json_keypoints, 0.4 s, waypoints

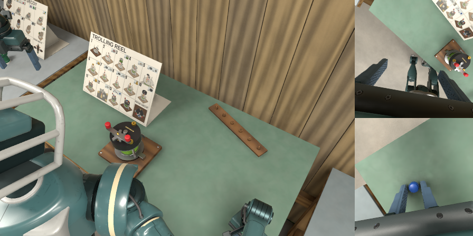R 67 -547 16, -13 12 -98, 71 71 -1, 29. L 438 208 415, 0 0 -100, 0 -100 0, 110. Base. Camera -223 -403 990, 64 9 -77, 11 -99 -3
{"right": {"points": [82.3, -560.9, 134.4, 49.4, -564.0, 16.4, 84.2, -529.0, 16.1]}, "left": {"points": [438.6, 208.5, 534.8, 438.1, 143.1, 415.0, 437.9, 273.1, 414.6]}, "base": [0.0, 0.0, 0.000]}

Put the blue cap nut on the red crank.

{"right": {"points": [83.2, -559.5, 140.3, 56.0, -557.5, 22.2, 80.4, -533.0, 22.0]}, "left": {"points": [437.8, 208.3, 535.0, 438.1, 143.3, 415.1, 437.9, 273.3, 415.0]}, "base": [-0.5, 0.3, 0.000]}
